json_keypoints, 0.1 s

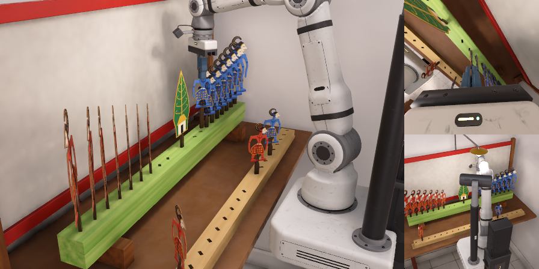R 531 -138 1128, 0 1 -100, 85 -53 0, 2. Base. Camera -90 1073 1468, 42 -82 -38, -89 -46 0
{"arm": {"points": [530.8, -138.7, 1248.4, 521.5, -132.2, 1128.5, 540.0, -143.8, 1128.4]}, "base": [0.0, 0.0, 0.000]}

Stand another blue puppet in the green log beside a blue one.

{"arm": {"points": [529.8, -135.3, 1248.2, 521.3, -129.3, 1128.3, 538.2, -139.9, 1128.2]}}
